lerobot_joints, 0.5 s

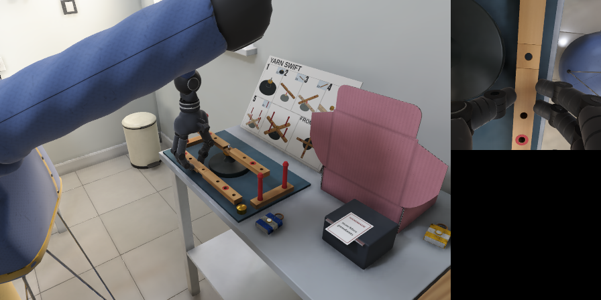R joints 112 6 -107 114 -68 16 -4, 567 145 45, -2 -1 -100, -93 -37 2, 22, tips 0 -23 176, 15 21 178, -15 21 178. Torso joints 518. Base. Camera 462 -778 617, 19 84 -50, 97 -25 -4
{"j1.pos": 112.4, "j2.pos": 5.8, "j3.pos": -106.7, "j4.pos": 114.4, "j5.pos": -68.3, "j6.pos": 15.6, "j7.pos": -3.6, "grip.pos": 14, "thumb_x.pos": 0.0, "thumb_y.pos": -23.3, "thumb_z.pos": 176.1, "index_x.pos": 15.2, "index_y.pos": 21.0, "index_z.pos": 177.8, "middle_x.pos": -15.2, "middle_y.pos": 20.6, "middle_z.pos": 177.6, "t1.pos": 518.1, "forward.pos": 0.0, "left.pos": 0.0, "turn_left.pos": 0.0}

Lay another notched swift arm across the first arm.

{"j1.pos": 119.3, "j2.pos": 7.6, "j3.pos": -104.4, "j4.pos": 117.5, "j5.pos": -68.2, "j6.pos": 22.0, "j7.pos": -26.9, "grip.pos": 4, "thumb_x.pos": 0.0, "thumb_y.pos": 3.9, "thumb_z.pos": 163.7, "index_x.pos": 15.2, "index_y.pos": 0.8, "index_z.pos": 169.5, "middle_x.pos": -15.2, "middle_y.pos": 0.3, "middle_z.pos": 169.4, "t1.pos": 517.1, "forward.pos": 0.0, "left.pos": 0.0, "turn_left.pos": 0.0}
